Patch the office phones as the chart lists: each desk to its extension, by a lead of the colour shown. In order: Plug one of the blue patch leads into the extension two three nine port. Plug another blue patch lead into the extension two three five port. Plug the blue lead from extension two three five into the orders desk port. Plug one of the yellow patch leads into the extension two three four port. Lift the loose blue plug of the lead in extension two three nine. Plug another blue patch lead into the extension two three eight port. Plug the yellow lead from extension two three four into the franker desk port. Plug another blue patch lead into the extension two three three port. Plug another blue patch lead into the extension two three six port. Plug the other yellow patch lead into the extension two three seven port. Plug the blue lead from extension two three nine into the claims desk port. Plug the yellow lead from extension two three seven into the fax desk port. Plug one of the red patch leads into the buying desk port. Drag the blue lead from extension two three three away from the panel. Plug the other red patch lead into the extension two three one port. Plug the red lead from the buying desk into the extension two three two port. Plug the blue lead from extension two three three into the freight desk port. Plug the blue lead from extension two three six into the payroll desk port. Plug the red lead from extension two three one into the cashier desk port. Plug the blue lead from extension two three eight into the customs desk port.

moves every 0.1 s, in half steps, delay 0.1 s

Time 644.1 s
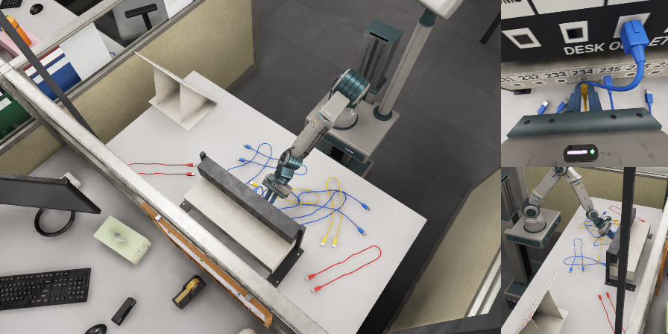C562 R502837385455572447423500564013e576727447

R488502485
R485502483
R484502480
R486504484
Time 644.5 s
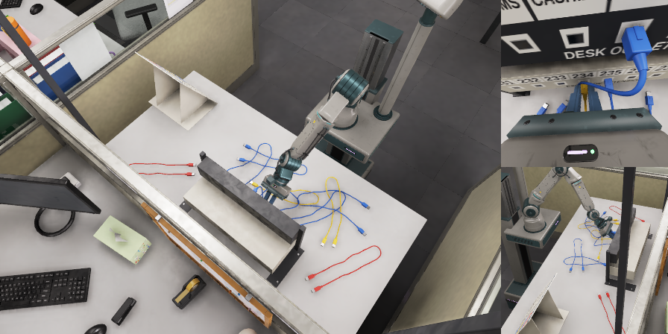C562 R501837384455572447423499564013e575728446

R487504482
R486502484
R492502490
R496500495
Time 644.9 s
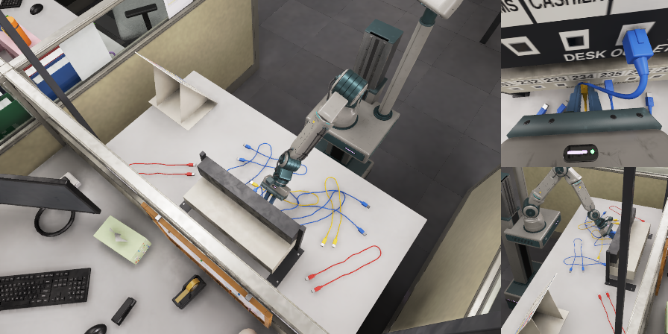C562 R501837384455572447423499564013e574728447

R498500496
hold
hold
R498500499500500500500
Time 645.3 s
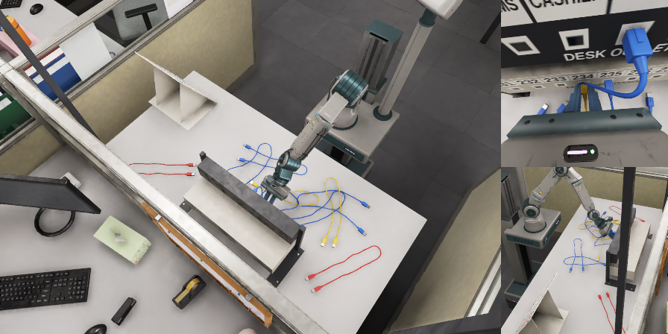C562 R501837384455572447423499564013e575728446

R500502500
R502502501
hold
hold
